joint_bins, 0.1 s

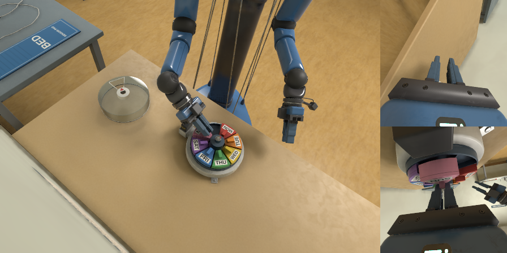R joints -10 9 90 50 -73 -66, 542 32 905, 25 79 -57, -95 30 0, 11. L joints 16 -23 120 0 -44 -89, 455 325 890, 77 22 -60, 57 19 80, 21. Torso joints 707. Base. Camera 1006 78 1677, -51 -12 -85, -34 94 7

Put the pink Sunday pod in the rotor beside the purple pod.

128 128 126 128 129 127 0 128 128 128 128 128 128 56 128 128 128 128
